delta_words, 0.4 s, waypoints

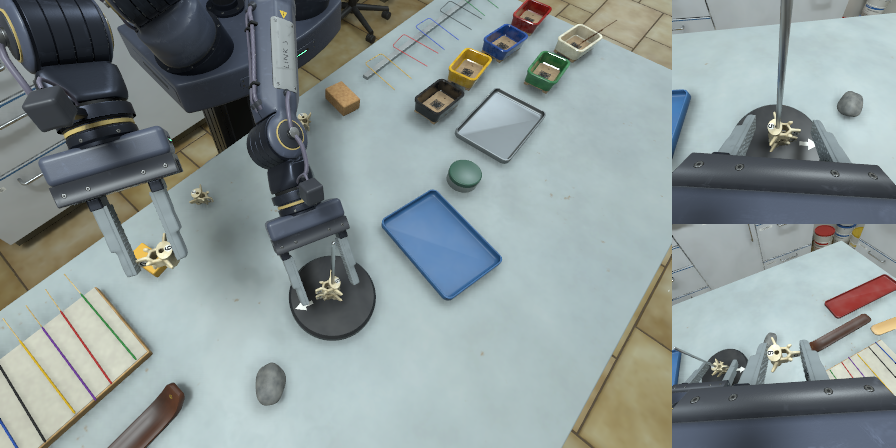R -184 372 175, 30 64 -70, -92 0 -40, 39. L -3 550 210, 33 57 -75, -91 0 -41, 70. Camera 611, 1 87 50, 100 -2 0

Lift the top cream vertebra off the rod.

R right 0 tipaway 0 close 5 L right 0 tipaway 0 close 34
